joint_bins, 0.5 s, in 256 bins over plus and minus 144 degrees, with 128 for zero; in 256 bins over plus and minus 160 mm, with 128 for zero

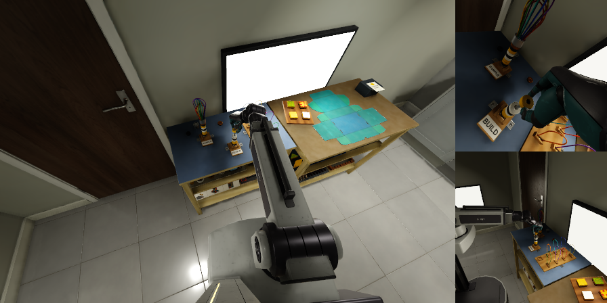R joints -1 84 29 22 -53 -38, 642 77 171, -1 1 -100, 86 51 0, 7, tips 15 26 122, 15 65 122, 7 32 71, -8 28 65, -16 31 56. Torso joints 705. Base. Camera 24 166 892, 55 -4 -84, -8 -100 0

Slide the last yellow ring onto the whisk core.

128 124 133 129 132 126 0 128 128 128 128 128 128 128 128 128 128 128 128 128 128 128 128 128 128 128
